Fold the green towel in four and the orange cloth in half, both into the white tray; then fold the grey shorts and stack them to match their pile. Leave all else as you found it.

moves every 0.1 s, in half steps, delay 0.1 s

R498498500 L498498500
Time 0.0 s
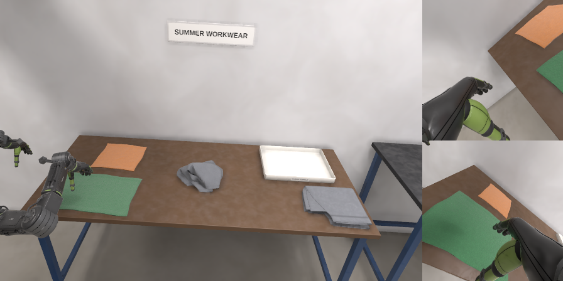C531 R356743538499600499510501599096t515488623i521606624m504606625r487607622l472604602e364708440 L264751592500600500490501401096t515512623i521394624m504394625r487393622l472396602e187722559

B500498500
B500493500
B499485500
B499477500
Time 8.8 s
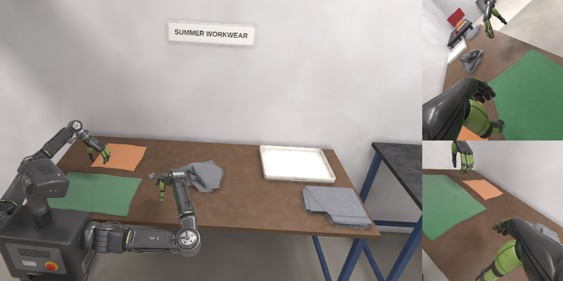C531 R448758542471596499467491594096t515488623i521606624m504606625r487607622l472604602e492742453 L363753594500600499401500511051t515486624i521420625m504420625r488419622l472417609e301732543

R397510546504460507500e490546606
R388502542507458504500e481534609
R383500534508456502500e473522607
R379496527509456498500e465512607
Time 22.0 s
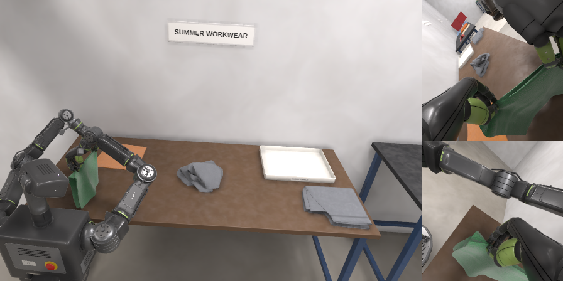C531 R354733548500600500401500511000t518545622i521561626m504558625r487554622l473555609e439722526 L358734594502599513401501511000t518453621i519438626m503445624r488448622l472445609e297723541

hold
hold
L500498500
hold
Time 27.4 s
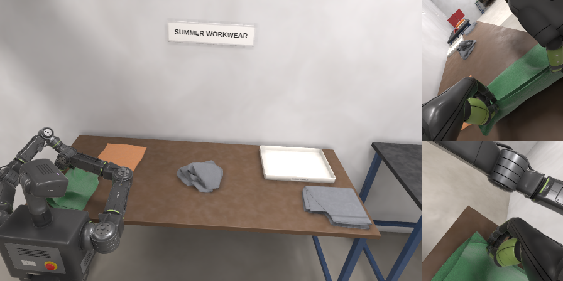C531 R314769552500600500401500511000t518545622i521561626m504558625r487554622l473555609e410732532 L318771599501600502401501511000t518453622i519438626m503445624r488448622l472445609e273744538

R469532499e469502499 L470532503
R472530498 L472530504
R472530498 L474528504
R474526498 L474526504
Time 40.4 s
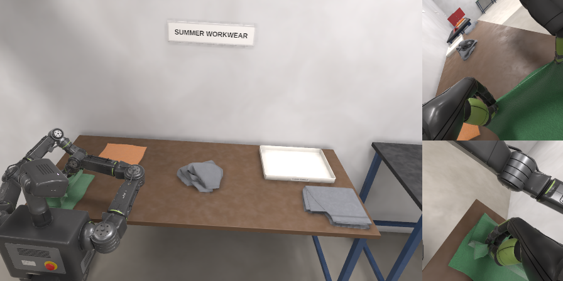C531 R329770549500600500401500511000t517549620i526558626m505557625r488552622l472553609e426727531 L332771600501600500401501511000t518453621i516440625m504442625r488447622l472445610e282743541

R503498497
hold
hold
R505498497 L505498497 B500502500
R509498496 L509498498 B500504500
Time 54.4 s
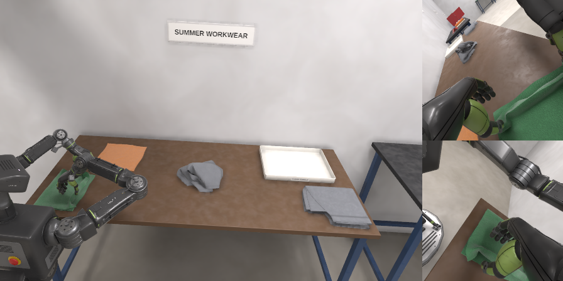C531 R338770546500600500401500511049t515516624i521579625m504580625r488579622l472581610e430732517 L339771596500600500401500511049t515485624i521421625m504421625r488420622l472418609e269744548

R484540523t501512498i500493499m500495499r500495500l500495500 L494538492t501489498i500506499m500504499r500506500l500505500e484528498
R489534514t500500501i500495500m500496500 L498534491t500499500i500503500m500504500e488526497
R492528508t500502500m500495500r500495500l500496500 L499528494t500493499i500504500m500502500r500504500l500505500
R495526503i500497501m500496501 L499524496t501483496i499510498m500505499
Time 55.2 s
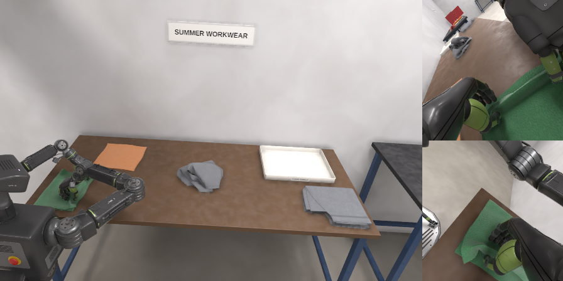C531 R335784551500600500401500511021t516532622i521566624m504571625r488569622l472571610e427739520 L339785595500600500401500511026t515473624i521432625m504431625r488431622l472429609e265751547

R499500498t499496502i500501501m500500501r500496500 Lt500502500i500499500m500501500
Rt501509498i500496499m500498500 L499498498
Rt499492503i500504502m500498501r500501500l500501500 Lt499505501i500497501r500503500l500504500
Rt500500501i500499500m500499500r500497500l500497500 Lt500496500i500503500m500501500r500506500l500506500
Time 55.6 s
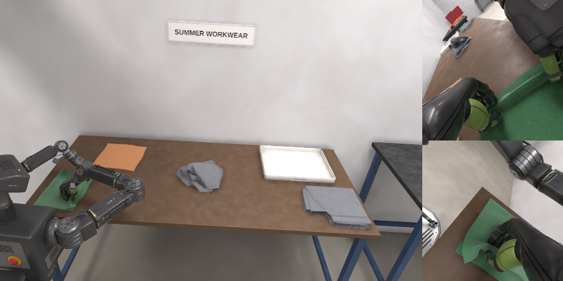C531 R335784551500600500401500511014t516537622i521563624m504568625r488565622l472567610e427739520 L339785595500600500401500511026t515473624i521432625m504432625r488431622l472429610e265752547

Rt500505498i500495499m500497499r500496500 Lt500499500i500502500m500502500r500502500l501502500
Rt500495501i500501500m500499500r500501500l501501500 Lt501492498i500504499m500504499r500504500l501504500
Rt499495502i500501501m500497501r500501500l501501500 Lt500500501i500502500m500504500r500500499l500501500
Rt500500501i500501500m500501500r500498500l500498500 Lt501491498i500505499m500502499r500503500l500503500
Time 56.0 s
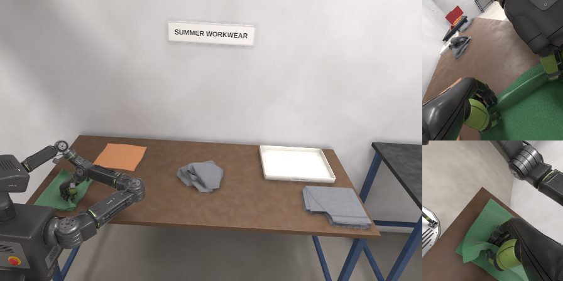C531 R335784551500600500401500511015t516534623i521562625m504566625r488564622l472566610e427739520 L338785595500600500401500511018t515468623i521435625m504435625r488436622l473434610e265752547

Rt501513496i500494498m500498499r500496500l500496500 Lt502481493i500510497m500504498r500503500l500502500
Rt500499500i500501500m500499500r500500499l500501500 Lt502476490i499513496m500506498r500504500l500504500
Rt499496501i500500501m500496501r500500499l500500499 Lt502482492
Rt500504499i500499500m500499500r500499500l500499500 Lt502482492i499511496m500505499
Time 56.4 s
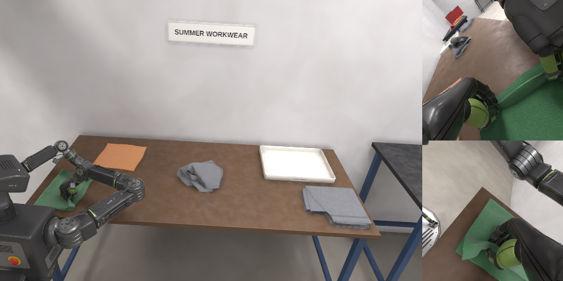C531 R335784551500600500401500511012t516536623i521562624m504564625r488562621l473565610e427739520 L338785595500600500401500511002t516457620i521441624m504439623r488440621l472438610e265752547

Rt502520493i499491497m500496498r500497500l500497500 Lt502484493r500502500l500501500
Rt503524490i499489496m500495497r500497500l500497500 Lt502487494i500510497r500502500l500502500
Rt502520491i500490496 Lt502486494i500512497m500504499r500502500
Rt504526486i500485494m500494497 Lt502482492i500514496m500505499
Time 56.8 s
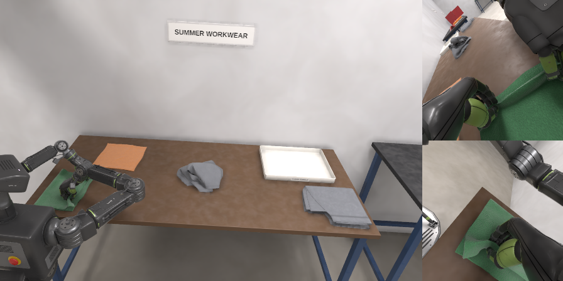C531 R335784551500600500401500511003t516542622i520559624m504561624r488560621l472562609e427739520 L338785595500600500401500511001t516456621i521440624m504441623r488442621l472440610e265752547

Rt504528484i499484493m500493497 Lt503477488i499516494m500506498r500502500l500501500
Rt504529483i499482493m501492497r500499500l500499500 Lt504471484i499520492m500508497r500502500l500502500
Rt504530483 Lr500502500
Rr500499500l500499500 Lt504470483i499521491m501509497l500502500
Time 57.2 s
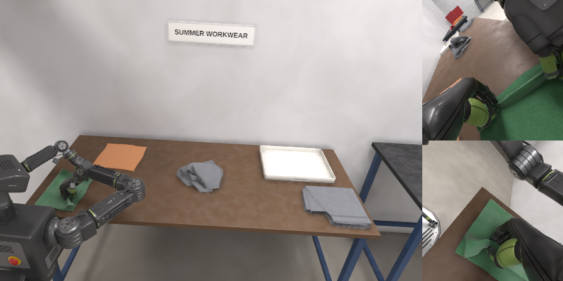C531 R335784551500600500401500511002t516544621i521560624m504561624r488559621l472560609e427739520 L339785595500600500401500511000t516456621i521441625m504442624r488444621l472442610e265752547

Ri498481492m500491496r500498500l500499500 Lt504470482i499522490r500502500l500502500
Rt504530482i498480492m500490496l500498500 Lm501509496
Lt507470482
hold
Rt505531482
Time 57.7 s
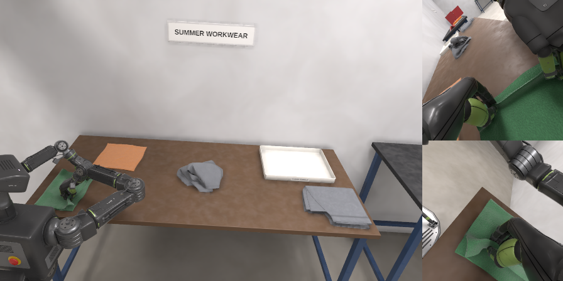C531 R335784551500600500401500511002t516544622i521560624m504561624r488558622l472558609e427739520 L339785595500600500401500511000t514455621i516441625m504443624r488446621l472444610e265752547

R499498498500500498500
R497492497499500494500i499479492m500490496 L496492499499500494500
R494486499499500487500 L492486498499500487500
R490480500498500483500r500498500 L490480500498500483500
R488478499498500481500t504532481i498479491m501489496l500499500 L490478500498500481500
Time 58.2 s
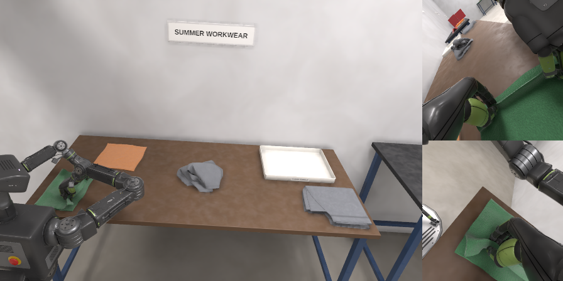C531 R334783551506600500401506511002t516543622i522559625m504561624r488557621l472558609e424735523 L338784595506600499401506511000t514455621i516441625m504442624r488446621l472444610e263753547

R490478500499500479500 L490476500499500479500
R492478498497502479500e463462518 L490478498499500479500
R492480498498502481500r500498500e466464515 L492480498498500481500
R492482498499500485500e471474512 L494484499497500485500
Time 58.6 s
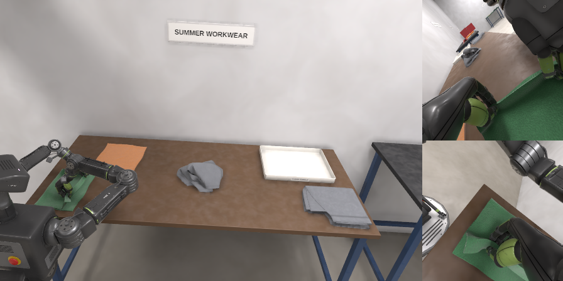C531 R333778551521598498403521511002t516543622i522559625m504560624r487556622l472557609e416728526 L337779595521598498403521510000t514455621i516440625m504442624r488446621l472444610e258756546

Re482486506 L496492499500500492500
Ri498479491
R500498498500500500500 L500496498500500500500
hold
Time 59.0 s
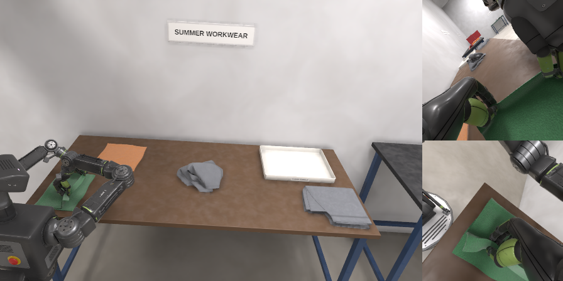C531 R332777551526597498404526511002t517543622i523559625m504560624r487556622l472557609e414726527 L336778595526597498404526510000t514455621i516440625m504442624r488446621l472444610e257757546

Rt503534480 L500498498
Rl500499500
Rt502530484i496482492m500491496 Lt505474486i503521492m500508497
R501498496t501523489i496485494m500493497 L502498499t504481491i504516494m500506498
R503498497t501520491i496487495m500494498 Lt504484493i503515495m500505498
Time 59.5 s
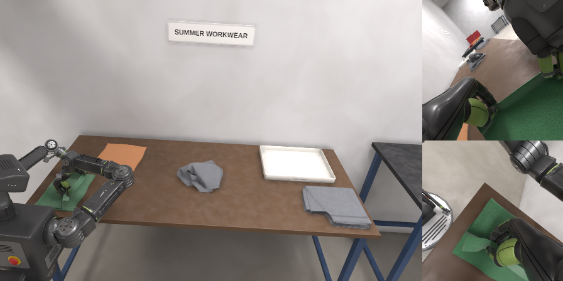C531 R332777551526597497404526510002t517543623i523559625m504560625r487555622l472556609e414726527 L336778595526597497404526510000t515455621i518440625m504442625r488446621l472444610e257757546

R505498497t500511495i498491497m501496499r500501500l500502500 L505498497t502491497i502510497m500503499r500498500l500498500
Rt499496500i499500499m500501500r500506500l500507500 Lt499506501i500501499m500497500r500492500l500494500
R502498499t499488501i500504500m500503500r500508500l501508500 L503498497t499513503i501497500m500495501r500491500
R504498499t499484502i500507501m500507501r500509499l500508500 L502498499t499517503i501494500m501492501r500490500l500491500
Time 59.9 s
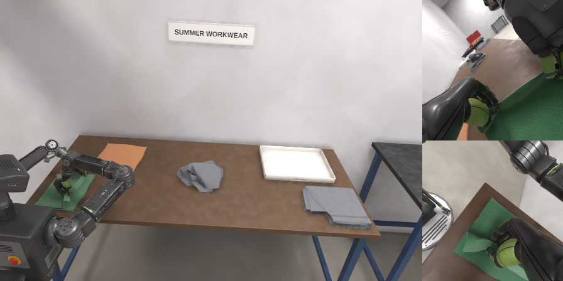C531 R333777551526597497404526510007t515538623i521560625m504561625r487560622l472562609e415726527 L337778595526597497404526510006t516461623i521440625m504439625r488440621l472439610e258757546

R505498497t499486502i500507501r500507500l500507500 L505498497t499514501i500493500m500494500r500493500l501492500
R503498497t500491501i500507500m500506500r500507500l500507500 Lt500509500i500494500m500494500r500494500l501492500
R502498499i500504500 L503498497i500496500r500496500l500494500
R504498499t500496500i500505500m500505500r500505500l500506500 L502498499t500505500i500494500m500494500r500494500l500493500
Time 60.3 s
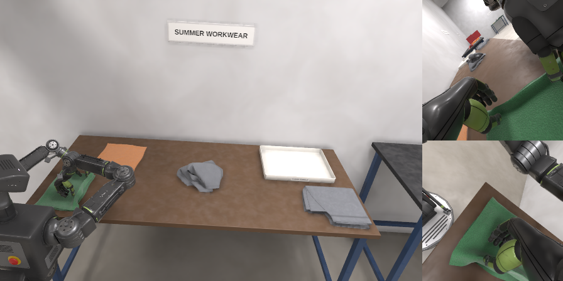C531 R334777551526597497404526510029t515524625i521569625m504569625r487569622l472571609e416726526 L338778595526597497404526510028t515475624i521432625m504432625r488432621l473430610e258757546

Rt500497500l500504500 L504496499i500496500m500496500
R503496497t500495500i500505500m500505500r500505500l500506500 L505494497t500505500i500494500m500494500r500494500l500495500
R505494497 L505492497t500504500
R505490497t500494500i500505500m500505500r500506500l500505500 L505492497t500506500i500495500m500495500r500495500l500495500
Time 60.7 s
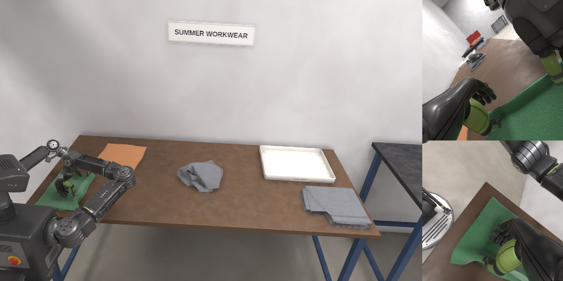C531 R335776551526597497404526510039t515520625i521574626m504574625r487574622l472577609e416726526 L339777595526597497404526510040t515480624i521426625m504425625r488425621l472424610e259756546

R504490499m500504500 L505490497t500504500
R502488499t500495500i500505500m500505500r500505500l500504500 L503488497t500505500i500496500m500496500r500496500l500495499
R502486499i500503500 L500486498r500497500
R503484497t500497500i500503500m500503500r500503500l500503500 L499484498t500503500i500497500m500497500r500497500l500497500
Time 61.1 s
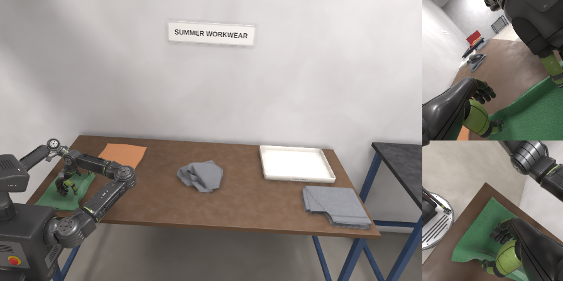C531 R336774551525597497404526511050t515514625i521579626m504579625r487580622l472582609e417725525 L340775595526597497404526510050t515486624i521421625m504421626r488420621l472418609e260755546

R505480497 L496480499i500498500
R502474499t501497500i500502500m500502500r500502500l500503500 L492476498t500502500i500497500m500497500r500497500l500498500
R502470499i500502500 L490470500m500498500r500498500
R503472497 L490470500
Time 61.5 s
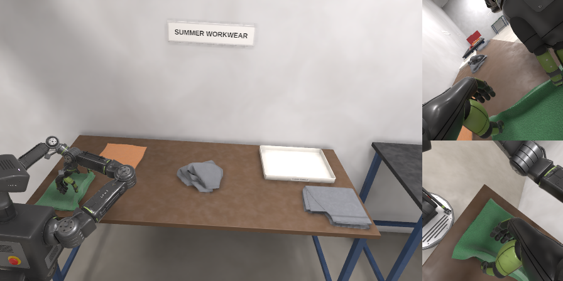C531 R337769551525597497404526510055t515512625i521581626m504582625r487582622l472585609e417723525 L338771595526597497404526510055t514488624i521418625m504418626r487417621l472416609e259753547

L494482499
L499494498
hold
hold
R482498498500500502500t500501500l500499500 L484498500500500502500i500501500m500501500
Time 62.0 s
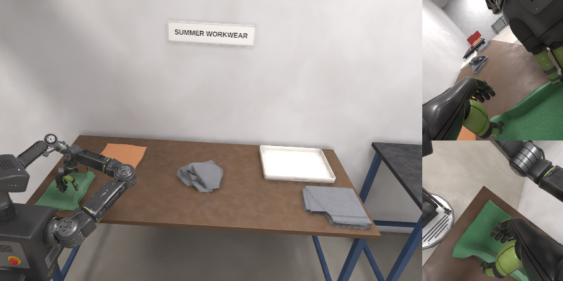C531 R337768551526597497404526511056t515511625i521582626m504582625r487582622l472585609e417723524 L338769595526597497404526510055t514488624i521418625m504418625r487417621l472415609e259752547

R466498498499500504500r500499500l500498500 L464498504501500504500t501499500r500501500l500501500
R452498501501500504500t500506500i500497500m500498500 L449498507501500504500e472490498
R448500502503500507500t500502500i500498500r500498500l500498500 L443500507501500504500r500502500l500502500
R443502499502500509500t500508499i500496499m500497499e465500517 L440502509501500506500t500494500i500503500m500502500
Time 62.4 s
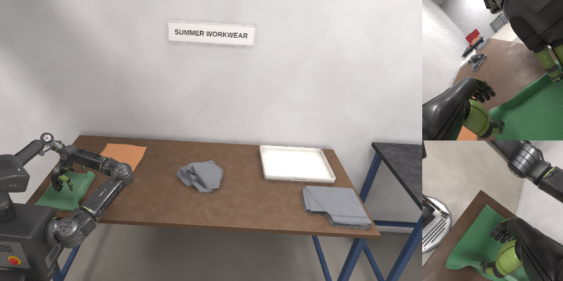C531 R328768551522597498403522511051t515515625i521580626m504581625r487581622l472583609e411723528 L328769597523597498403523510054t515487624i521418625m504418626r487418621l472417609e254751546

R440504501500500508500t499500500i500499500m500499500r500498500l500498500e461500518 L440504509500500508500t500498500m500503500r500502500l500502500
R438506500500500508500t500504500i500498500m500499500e459506519 L439504508502500509500t500491499i500505499m500503499r500502500
R438508500502500511500t500499500i500500501m500501500r500498500l500498500e461510518 L441506507502500509500t500501500i500501500m500501500r500503500l500502500
R440508501502500511500t500505500i500497500m500499500e466510515 L445510508500500508500t500495500i500503500m500502500r500502500
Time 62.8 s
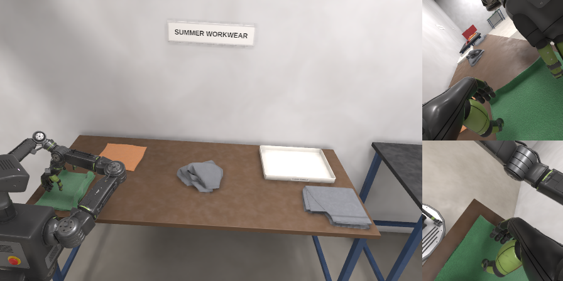C531 R314769551516599498402516511046t515518624i521578626m504579625r487579622l472581609e403723531 L315770599517599499402517510044t515481624i521423625m504422625r488421621l472419609e248750545

R444510501502500511500t500499500i500499500m501500500r500498500l501498500 L449512507500500508500t500501500i500499500m500500501r500502500l500502500
R449516500502500509500t500504499i500497499m500498500 L455514506502502509500t500496500i500502500m500501500
R455520500502500509500t500499500i500499500m500500501r500498500 L460520505500500508500t500501500i500500501r500502500l500502500
R459526501503500507500t500499500m500497500l500499500 L469528503501500506500t500502500i500501500m500502499
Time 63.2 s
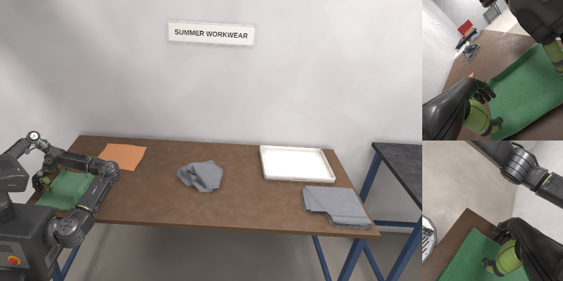C531 R303773552509600499401509511042t515520624i521576625m504578625r487578622l473579609e395726534 L304774601511599499401511511042t515480624i521424625m504422625r488423621l472421609e244750544

R465534500501500506500m500499500r500498500 L475534502501500506500t500501500m500501500
R471534500501500506500i500499500m500497500 L479532501501500506500t500501500i500501500m500502500
R479528501 L485524501501500504500
R490514500 L494512499
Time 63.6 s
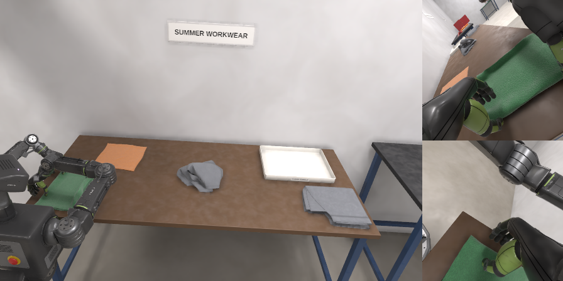C531 R296780553506600499401506511042t515518624i521575625m504576626r487576622l473578609e391731536 L299781601507600499401507511042t515482624i521424626m504424625r488424621l472422609e242752543

R499502498
L501498496
hold
hold
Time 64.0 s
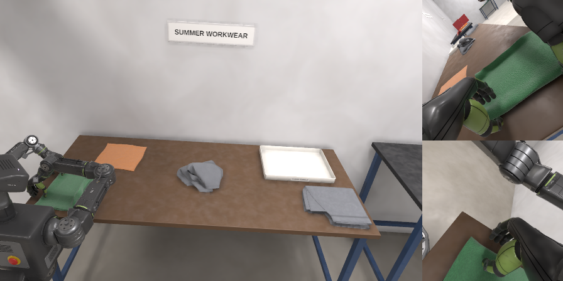C531 R295781553506600499401506511042t515518624i521575625m504575626r487576622l473578609e391732536 L299782601507600499401507511042t515482624i521425626m504425625r488424621l472422609e242753543

hold
L504496499
R504498499
hold
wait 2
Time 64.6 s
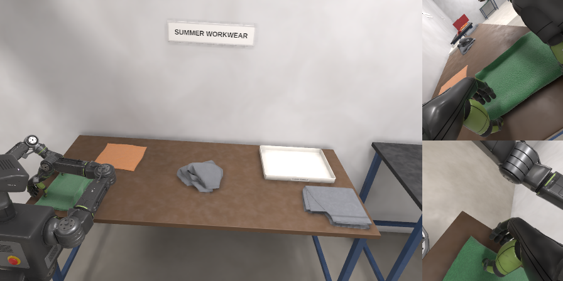C531 R296781553506600499401506511042t515518624i521575625m504575626r487576622l473578609e391732536 L299782601507600499401507511042t515482624i521425626m504425625r488424621l472422609e242753543

R501502496 L503500497
R503506497 L503504497
R505508497e504500499 L500508498
R506510499e504500499 L500510498
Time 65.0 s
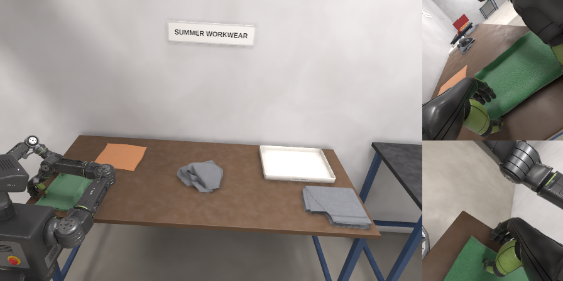C531 R296782553506600499401506511042t515518624i521575625m504575626r487576622l473578609e391732536 L299783601507600499401507511042t515482624i521425626m504425625r488424621l472422609e242754543

R505510497 L500512498
R505512497 L502512499
R505512497 L502512499
R506512499 L502510499
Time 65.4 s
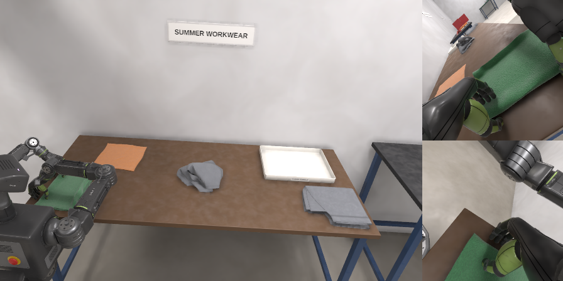C531 R297785552506600499401506511042t515518624i521575625m504575626r487576622l473578609e392733536 L299786601507600499401507511042t515482624i521425626m504425625r488424621l472422609e242755542

R504508499 L500508498
R504506499 L500506498
R502504499
hold
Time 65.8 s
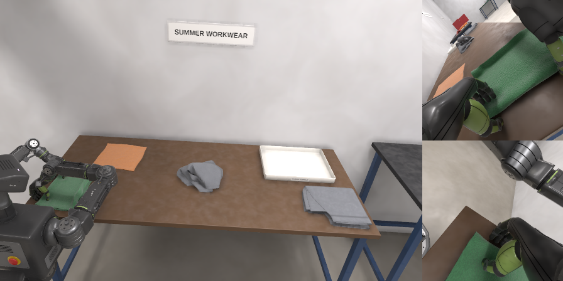C531 R297786552506600499401506511042t515519624i521575625m504575626r487576622l473578609e392734536 L299787601508600499401508511042t515482624i521425626m504425625r488424621l472422609e242756542

R502502499
hold
Rm500499500r500497500l500496500 Li500501499r500504500l500504500
Rt500507499i500496499m500497499r500494500l500493500 Lt500492499i500505499m500502500r500506500l500507500
R502502499500500502500t500504500i500495500m500496500r500496500l500496500 L502502499500500502500t500496500i500505500m500504500r500504500l500504500
Rt500501500i500499500m500499500r500496500l500496500 Lt500497500m500504500
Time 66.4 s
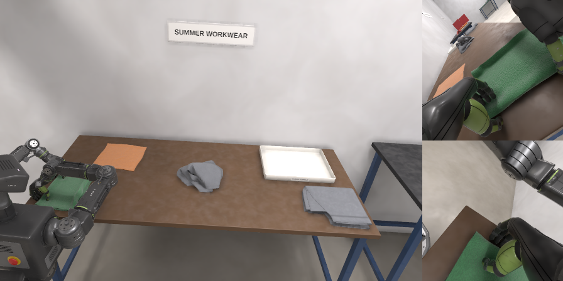C531 R297787552506600499401506511036t515521624i521572625m504573625r487571622l472573609e393734536 L299787601508600499401508511035t515477624i521427625m504426625r488429621l472427609e242756542

R500500498501500504500t501512498i500495499m500496499r500497500l500497500 L500500498501500504500t500496500i500502500m500502500r500503500l500502500
R500502498t500503500i500497500m500496500r500498500l500498500 Lt502479495i499510498m500506499r500504500l500503500
Rt500503500i500496500m500495500r500497500l500497500 Lt503465487i499519495m500510497l500504500
R500502498500500502500t500501501i500498501m500496501 L500502498500500502500t504465484i499521493m501512496r500503500l500504500
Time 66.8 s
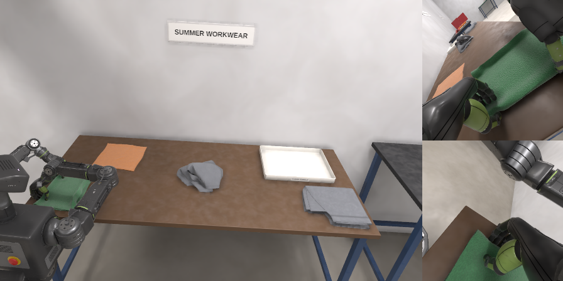C531 R297786553504600500401504511028t515526623i521568625m504568625r487568622l472570609e393734536 L299787601506600500401506511009t517459619i520436624m504433624r488432621l472430609e242756542

Ri500496500m500495500r500496500l500496500 L500502498499500504500t503477488i500517494m501510497r500505500l500505500
R503502497500500502500t500502501i500496500 Lt502481491m500508499l500505500
Rt500504500i500495500m500496500r500496500l500496500 Lt502480490i500517494m500508498r500504500
R502504499500500502500t500504500 Li499519494m500508498r500504500l501503500
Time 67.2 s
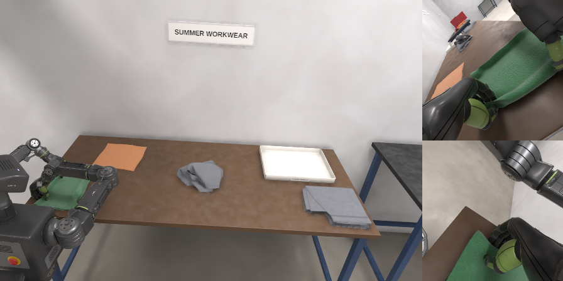C531 R297786552503600500401503511022t515527624i521564625m504563625r487564622l472566609e394735536 L299787601505600499401505511002t517454618i521436624m504438623r488437621l472436609e242755543

Rt500505500i500495500m500496500r500496500l500496500 L501504496501500502500t502479488i499520493m500509497l501503500
R500504498501500502500t500505500 L500504498501500504500t502478488i499521493r500503500l500503500
Rt500506500i500495500m500495500r500495500l500496500 L500504498i499521492m501509497r500503500l500503500
R500504498499500504500t500506500 Lt503477487i499522492m501509497
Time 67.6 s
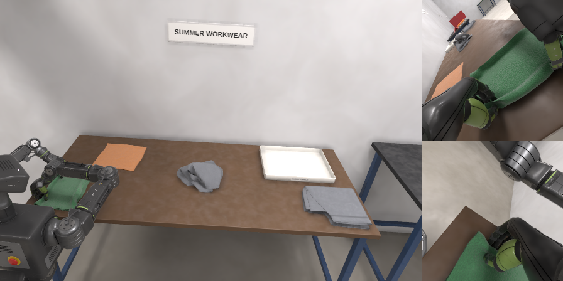C531 R297786552502600500401502511015t515529625i521559625m504559626r487560622l472562609e394735536 L299787601504600500401504511001t517454619i520437625m504439624r488441622l472439609e242755543

Rt500502500i500495500m500495500r500494500l500494500 Lt503476487m501510497r500502500l500502500
R500506498i500494500m500494500r500494500l500494500 L500504500499500504500r500502500
Rt500501499i500494499m500494499r500494500l501494500 Li501523491
R502506499501500502500i500493499m500493499r500494499l501494500 Lt504475486m500510496r500502500l500501500
